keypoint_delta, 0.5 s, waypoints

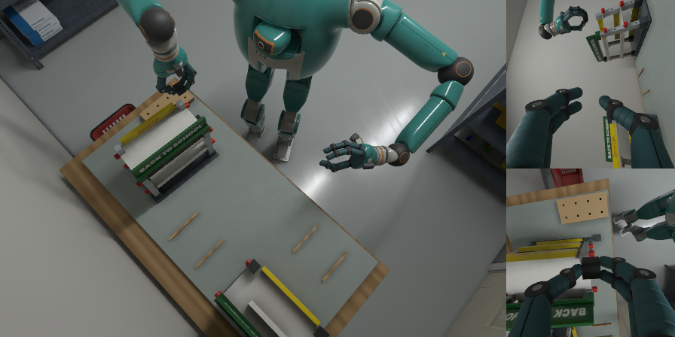R -195 817 535, 0 100 1, 77 -1 64, 21, tips 0 -18 145, 12 19 147, -12 19 147. L 224 895 354, -96 -24 -15, -19 94 -29, 24, tips 0 21 146, 12 -20 147, -12 -20 147. Base. Camera 1092, 1 94 34, 100 -1 0

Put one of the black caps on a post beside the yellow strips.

R494521485511500510487501492t500514494i500488496m500487496 L500500500t500500500i500500500m500500500 B500500500
